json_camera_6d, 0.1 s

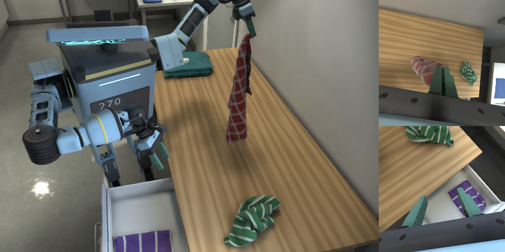R -99 130 1173, 44 82 37, -26 51 -82, 61. L 253 -371 1248, 41 78 48, 7 49 -87, 3. Base. Camera 1893, 0 -77 -64
{"right": {"position": [-0.099, 0.130, 1.173], "rotation": [0.861, -0.267, -0.434, -0.255, 0.511, -0.821], "gripper": 0.061}, "left": {"position": [0.253, -0.371, 1.248], "rotation": [0.907, -0.394, -0.148, 0.073, 0.493, -0.867], "gripper": 0.003}, "base": [0.000, 0.000, 0.000]}

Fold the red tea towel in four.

{"right": {"position": [-0.099, 0.130, 1.173], "rotation": [0.860, -0.267, -0.434, -0.256, 0.511, -0.821], "gripper": 0.061}, "left": {"position": [0.253, -0.371, 1.248], "rotation": [0.907, -0.395, -0.148, 0.074, 0.495, -0.866], "gripper": 0.004}, "base": [-0.003, 0.003, 0.116]}
